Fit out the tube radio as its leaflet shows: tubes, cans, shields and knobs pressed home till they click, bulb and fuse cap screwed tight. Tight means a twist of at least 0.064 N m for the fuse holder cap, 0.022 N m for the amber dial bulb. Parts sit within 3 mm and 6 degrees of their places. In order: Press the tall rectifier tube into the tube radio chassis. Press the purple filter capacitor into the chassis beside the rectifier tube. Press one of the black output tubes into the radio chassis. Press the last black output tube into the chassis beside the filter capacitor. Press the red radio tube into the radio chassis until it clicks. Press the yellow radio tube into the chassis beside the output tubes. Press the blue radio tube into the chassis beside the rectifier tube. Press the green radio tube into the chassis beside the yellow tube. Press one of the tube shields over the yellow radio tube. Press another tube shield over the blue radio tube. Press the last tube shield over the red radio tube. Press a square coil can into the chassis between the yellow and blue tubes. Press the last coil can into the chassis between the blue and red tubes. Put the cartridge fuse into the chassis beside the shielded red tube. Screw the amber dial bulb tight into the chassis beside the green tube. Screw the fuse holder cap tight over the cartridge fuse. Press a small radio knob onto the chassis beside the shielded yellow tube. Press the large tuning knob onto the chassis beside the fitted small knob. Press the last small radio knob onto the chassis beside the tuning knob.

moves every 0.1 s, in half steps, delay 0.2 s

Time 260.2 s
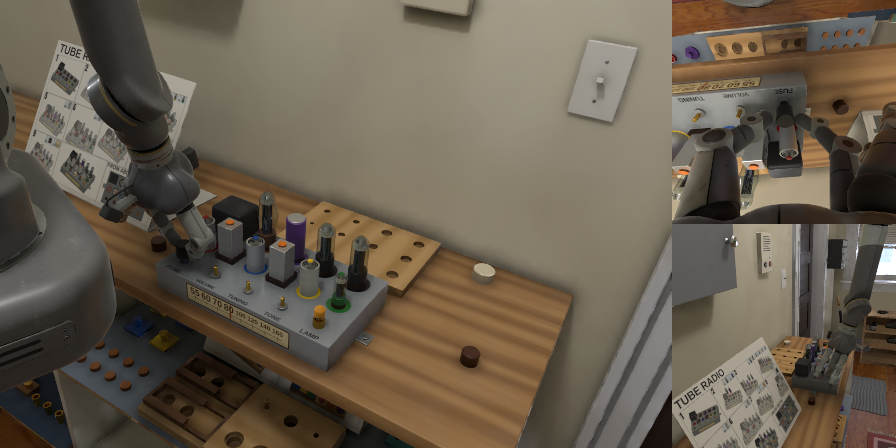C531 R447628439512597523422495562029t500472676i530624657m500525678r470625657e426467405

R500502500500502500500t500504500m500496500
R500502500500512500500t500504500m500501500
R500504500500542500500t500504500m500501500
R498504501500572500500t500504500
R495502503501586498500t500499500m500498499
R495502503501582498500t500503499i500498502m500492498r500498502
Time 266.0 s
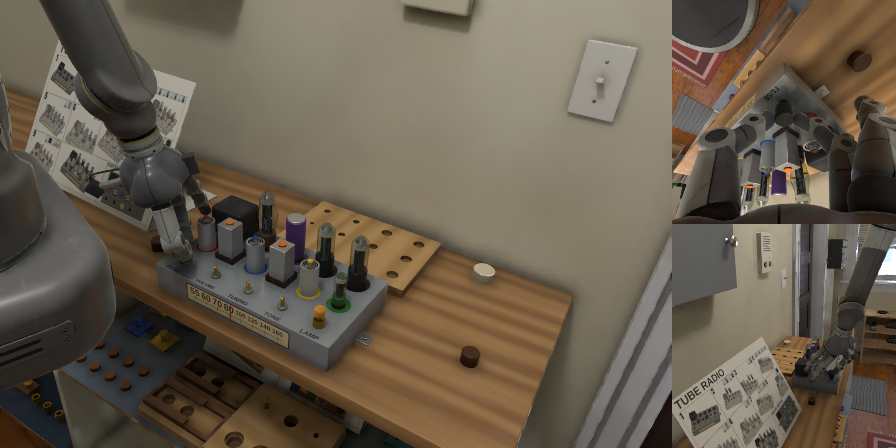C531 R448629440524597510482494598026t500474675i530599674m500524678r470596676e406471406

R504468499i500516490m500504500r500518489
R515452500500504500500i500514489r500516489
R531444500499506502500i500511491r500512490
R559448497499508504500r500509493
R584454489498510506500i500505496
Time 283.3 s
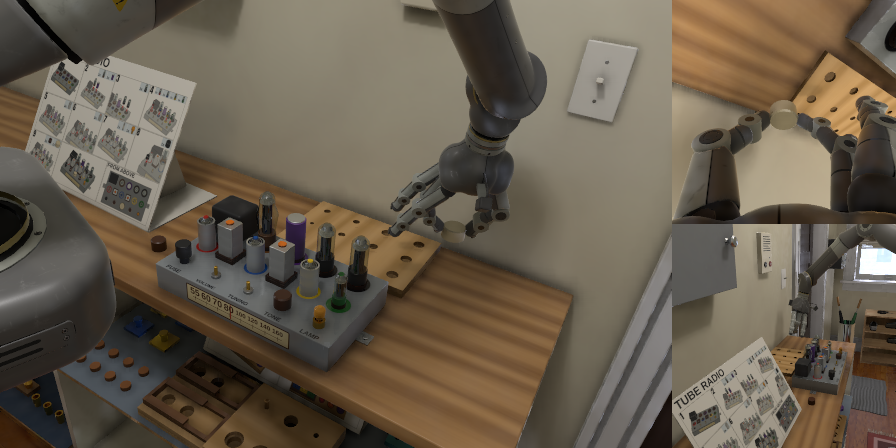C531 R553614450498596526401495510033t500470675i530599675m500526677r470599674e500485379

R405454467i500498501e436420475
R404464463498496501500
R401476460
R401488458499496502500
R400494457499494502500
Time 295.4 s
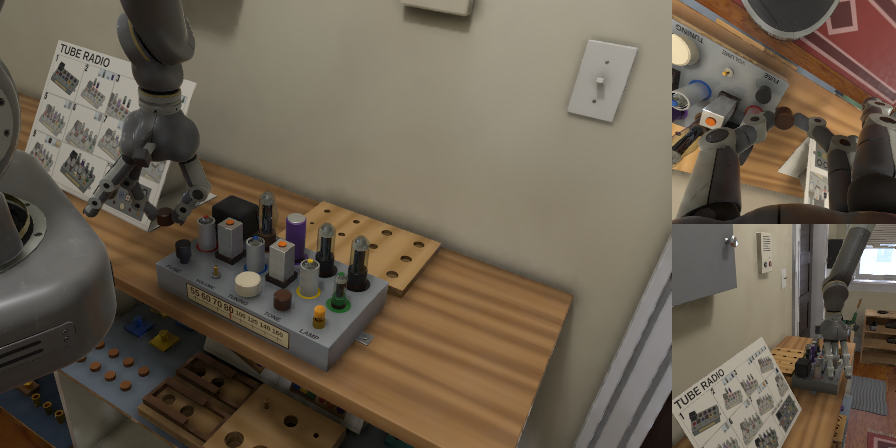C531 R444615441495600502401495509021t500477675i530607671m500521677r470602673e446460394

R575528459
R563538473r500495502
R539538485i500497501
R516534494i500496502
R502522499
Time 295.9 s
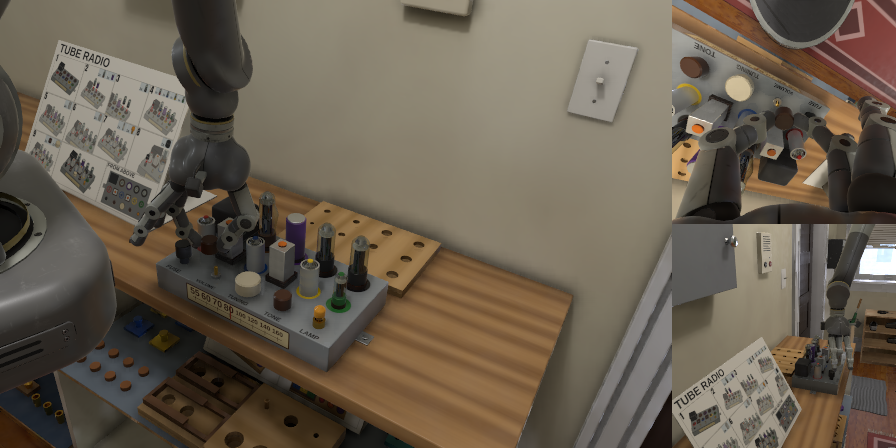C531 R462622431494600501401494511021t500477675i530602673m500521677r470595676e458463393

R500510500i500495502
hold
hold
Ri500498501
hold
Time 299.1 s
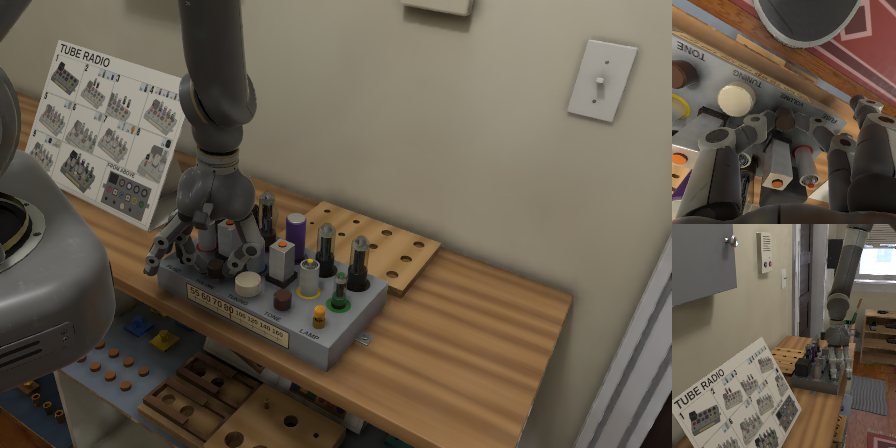C531 R462632431495600501401495511020t500478674i530594677m500521677r470594676e461470400

R499494498
R501494498
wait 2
R500498500t500512496m500481493
R500502500t500501500m500499500
Rt500498500m500501500
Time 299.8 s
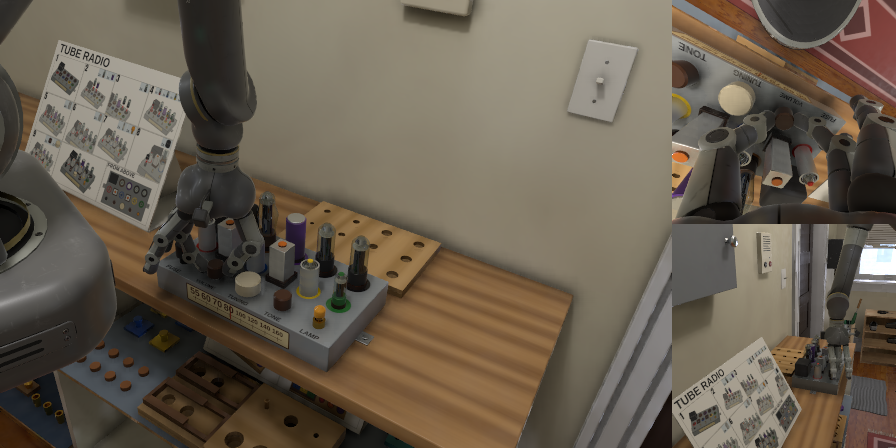C531 R462631431494600501401494511021t500477675i530594677m500521678r470594676e461470400

Rt500497500m500502500
Rt500496499m500503499
R500500500t500497500
R500486500t500498500
R500472500i500513494m500502500r500513494
R502456501t500499500i500517491r500520489
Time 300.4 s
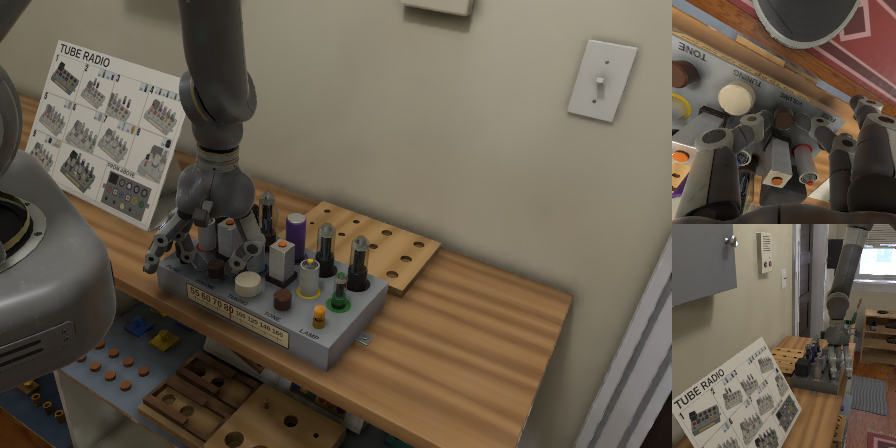C531 R462630431494600501401494511030t500473675i530594677m500525678r470594676e460469399

R508442502i500517490r500523486
R518426503t500499501i500513491r500518487e477448436
R526416505t500499501i500512491r500512491
R529412508i500511491r500507494
R533414509i500508493
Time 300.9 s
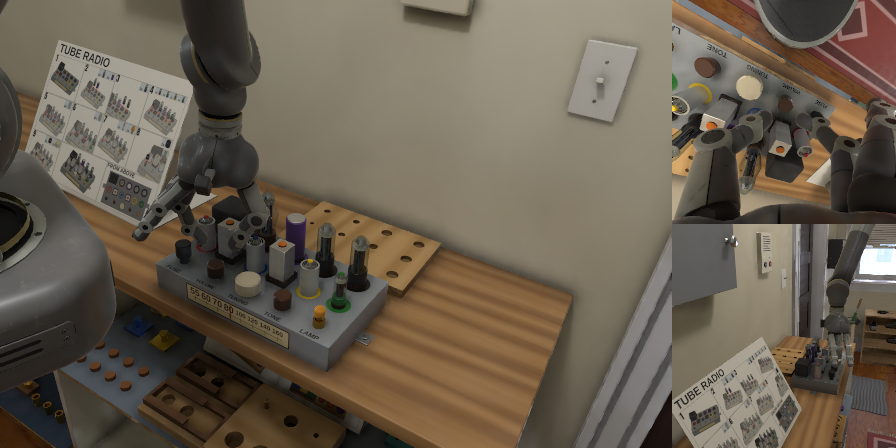C531 R465614431495600501401495511032t500471676i530614666m500527678r470619662e456457385

R535424509r500502498
R532436510
R529454509
R523470508i500501499
R514488504
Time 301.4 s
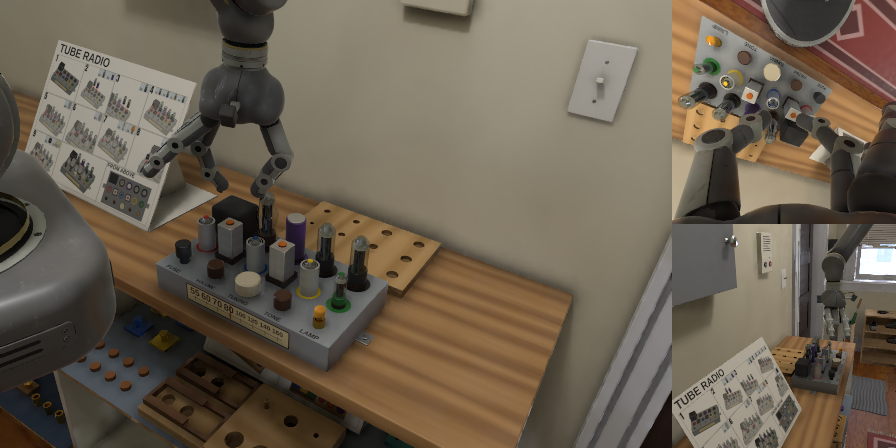C531 R473592434495600501401494511033t500471676i530624657m500527678r470624657e452450372

R504500501
hold
hold
hold
hold
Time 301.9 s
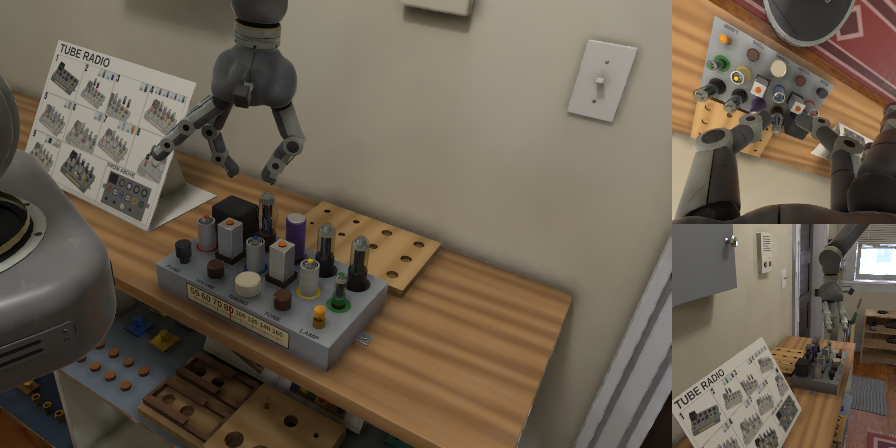C531 R476589434494600501401494511033t500471676i530625657m500527678r470624657e452450372

hold
hold
hold
hold
hold
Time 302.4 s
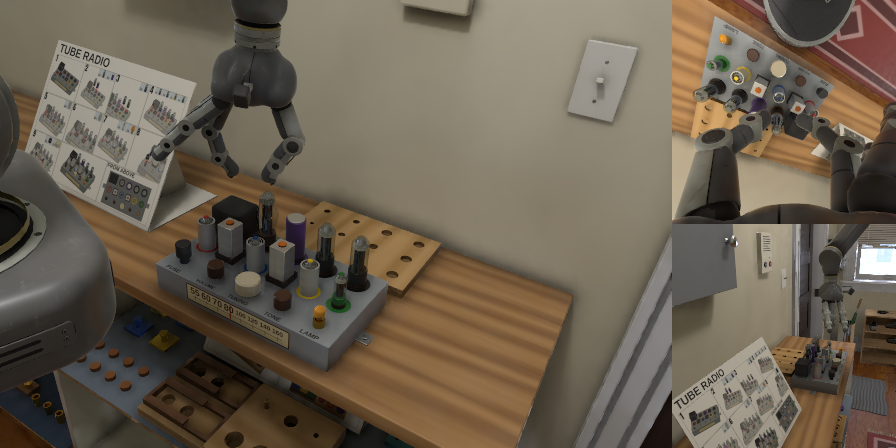C531 R476590434494600501401494511033t500471676i530625657m500527678r470624657e452450372

hold
hold
hold
hold
hold
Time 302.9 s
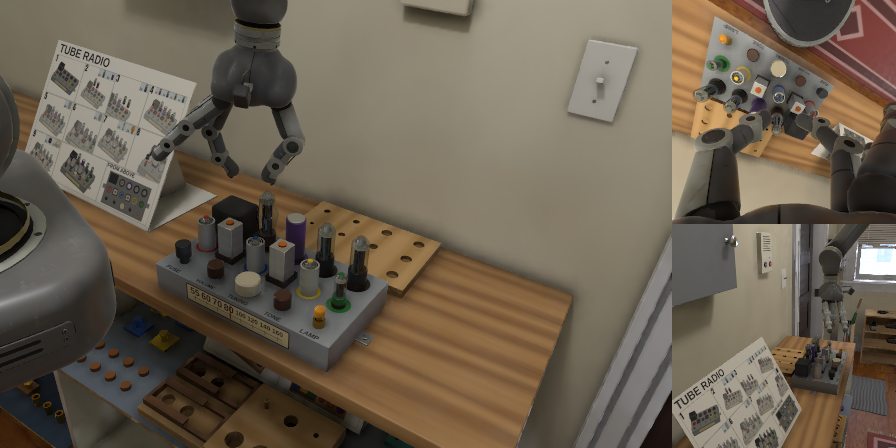C531 R476590434494600501401494511033t500471676i530625657m500527678r470624657e452450372

done
